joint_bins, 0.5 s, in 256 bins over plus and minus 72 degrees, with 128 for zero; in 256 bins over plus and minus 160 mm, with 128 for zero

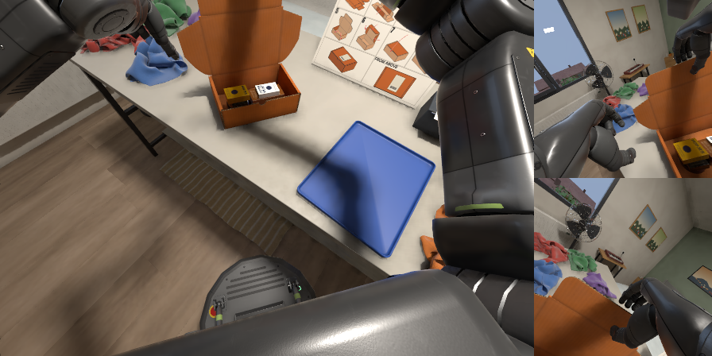R joints 113 25 -86 67 58 -56 46, 752 -117 1070, 41 4 -91, 91 10 41, 41, tips 15 19 125, 21 75 126, 4 75 125, -12 76 122, -28 78 109. L joints 96 29 -65 107 38 -93 84, 602 76 1028, 38 -20 -90, -91 -27 -32, 26, tips 15 -18 124, 15 -75 125, 6 -43 74, -10 -40 66, -22 -39 59. Torso joints 183. Base. Camera 145 -17 1246, 45 -14 -88, -22 -97 4

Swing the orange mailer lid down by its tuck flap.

128 128 128 128 128 128 128 109 128 128 128 128 128 128 128 128 128 128 128 128 128 128 128 130 126 127 126 128 125 133 69 128 128 128 128 128 128 128 128 128 128 128 128 128 128 128 127 128 128 128
